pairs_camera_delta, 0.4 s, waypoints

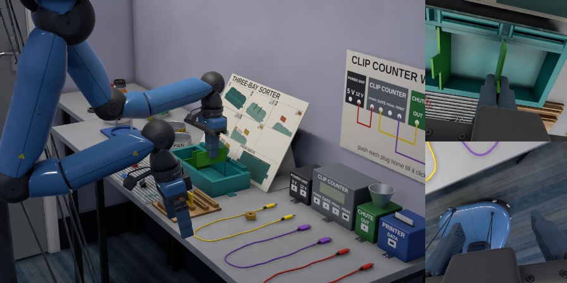R -77 188 1536, 19 89 41, 35 33 -88, 94. L -3 35 2058, -1 94 35, 53 30 -79, 6. Base. Camera 851, 0 -94 -35

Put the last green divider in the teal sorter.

R: position x=+0 y=+0 z=+0 | L: position x=-2 y=+11 z=+2 rotation rx=+0.1 ry=+0.3 rz=+0.0 grip=-6 | base forward=+0 left=+0 turn_left=+0.0
